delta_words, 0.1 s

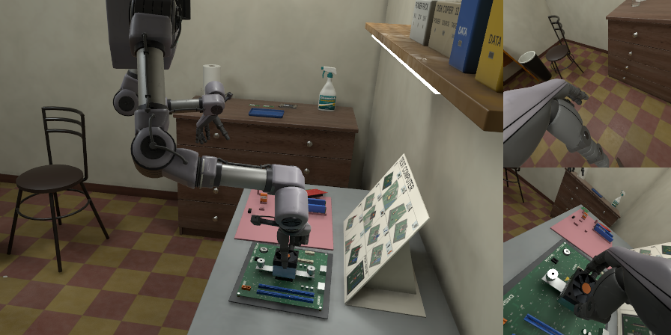R 116 637 966, 2 100 1, 20 -1 98, 53, tips 13 13 124, 24 81 125, 5 81 125, -12 43 56, -28 40 51. L -119 575 1710, 38 92 7, 76 -27 -58, 96, tips 15 12 123, 26 -105 124, 5 -106 125, -16 -106 122, -40 -102 103. Base. Camera 713, 2 38 93, 100 -4 0

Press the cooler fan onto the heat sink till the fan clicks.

R left 5 down 8 away 1 tipleft 1 close 14t506549483i498475495m500475493r500500500l500500500 L left 2 up 1 away 2 tipaway 0 B500500500
